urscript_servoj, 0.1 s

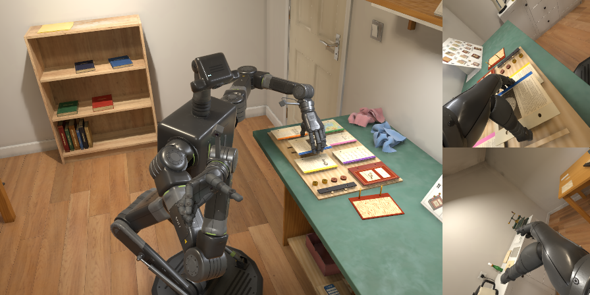R joints 60 33 -3 137 127 113 -84, 379 -479 392, 78 -62 4, -62 -78 0, 96, tips 15 -12 123, 21 106 124, 4 106 125, -13 107 122, -28 104 102. L joints 99 109 -89 126 111 -58 -36, 327 383 62, 1 -1 -100, -69 73 -1, 96, tips 15 18 120, 21 -111 122, 4 -110 124, -12 -110 120, -28 -102 103. Torso joints 181. Base. Camera 758 -1066 955, -44 74 -51, 88 48 -6
servoj([1.0471, 0.5689, -0.0506, 2.3914, 2.2241, 1.9698, -1.4632]) # right
rq_move(0) # right
set_thumb([0.015, -0.012, 0.123]) # right
set_index([0.021, 0.106, 0.124]) # right
set_middle([0.004, 0.106, 0.125]) # right
set_ring([-0.013, 0.107, 0.122]) # right
set_little([-0.028, 0.104, 0.102]) # right
servoj([1.7363, 1.9039, -1.5576, 2.1972, 1.9435, -1.0195, -0.6226]) # left
rq_move(0) # left
set_thumb([0.015, 0.018, 0.120]) # left
set_index([0.021, -0.111, 0.122]) # left
set_middle([0.004, -0.110, 0.124]) # left
set_ring([-0.012, -0.110, 0.120]) # left
set_little([-0.028, -0.102, 0.103]) # left
set_torso([0.181])
set_base([0.000, 0.000, 0.0000])

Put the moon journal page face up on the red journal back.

servoj([1.7177, 1.7281, -1.5125, 2.1605, 1.8817, -0.9996, -0.4785]) # left
set_thumb([0.015, 0.015, 0.120]) # left
set_index([0.021, -0.107, 0.124]) # left
set_middle([0.004, -0.109, 0.123]) # left
set_ring([-0.012, -0.111, 0.120]) # left
set_little([-0.028, -0.103, 0.104]) # left
set_base([0.000, 0.000, 0.0002])
